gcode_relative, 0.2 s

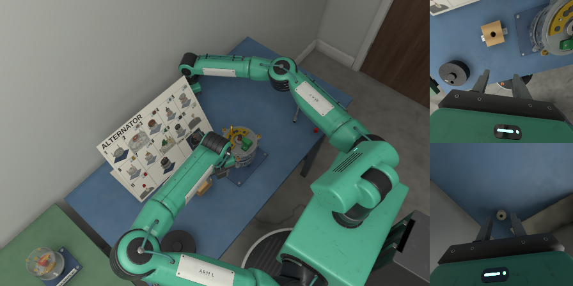R 800 -290 46, 0 0 -100, -84 54 0, 42. L 448 26 212, 0 -2 -100, -53 -85 1, 54. Camera 146 429 1306, 30 -40 -87, -82 -58 -2

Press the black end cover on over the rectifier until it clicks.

T2 G91 G1 X0.5 Y46.8 Z-14.6 A0.1 B0.4 C-7.3 S53.7
